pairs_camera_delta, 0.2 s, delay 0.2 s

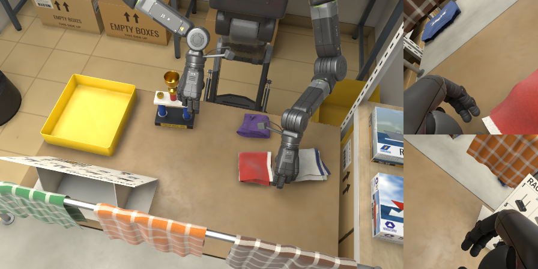R -20 -95 1188, -1 54 84, -22 82 -53, 21, tips 15 29 124, 24 65 125, 6 65 125, -10 40 66, -21 39 59. L 263 156 1255, -3 64 77, 18 -75 63, 20, tips 15 -29 124, 23 -65 125, 6 -64 125, -10 -41 65, -21 -39 60. Base. Camera 1173, 1 -54 -84

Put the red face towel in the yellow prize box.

R: position x=+0 y=+0 z=+0 rotation rx=+0.0 ry=-0.1 rz=-0.1 grip=-1 thumb thumb_x=+0 thumb_y=-1 thumb_z=+0 index index_x=+0 index_y=+1 index_z=+0 middle middle_x=+0 middle_y=+0 middle_z=+0 ring ring_x=+0 ring_y=+0 ring_z=+0 little little_x=+0 little_y=+0 little_z=-1 | L: position x=+15 y=-9 z=-25 rotation rx=-3.2 ry=-1.7 rz=-2.1 grip=+1 thumb thumb_x=+0 thumb_y=+0 thumb_z=+0 index index_x=+0 index_y=+0 index_z=+0 middle middle_x=+0 middle_y=+0 middle_z=+0 ring ring_x=+0 ring_y=+0 ring_z=+0 little little_x=+1 little_y=+0 little_z=+0 | base forward=+0 left=+0 turn_left=+0.0
